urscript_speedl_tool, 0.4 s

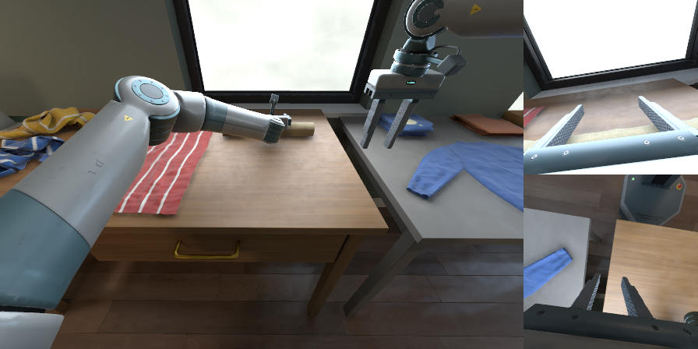R 296 264 438, 0 100 0, -100 0 0, 50. L 28 353 797, 1 27 96, 100 0 -1, 128. Base. Head 0 40. Camera 1196, 0 65 76, 100 0 0

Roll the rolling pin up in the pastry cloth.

speedl(in_tool([0.000, 0.000, 0.000, 0.00, 0.00, 0.00]), a=5) # right
rq_move(155) # right
speedl(in_tool([0.001, 0.000, 0.017, 0.00, 0.00, 0.00]), a=5) # left
rq_move(0) # left
set_base([0.000, 0.000, 0.000])
set_head([0.00, 0.00])
